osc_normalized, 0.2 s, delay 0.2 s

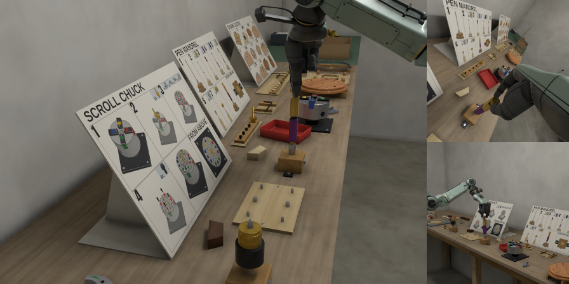R 564 -347 217, 0 -1 -100, -20 -98 1, 8, tips 17 35 149, 22 72 150, 8 54 83, -13 50 75. Base. Camera 768 598 468, -1 -92 -38, -100 2 -2

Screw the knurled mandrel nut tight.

[0.000, 0.000, 0.000, 0.000, 0.000, 0.000, 0.72, -0.040, 0.003, 0.000, 0.037, 0.000, 0.000, 0.000, 0.000, 0.000, 0.000, 0.000, 0.000, 0.000, 0.000, 0.000]
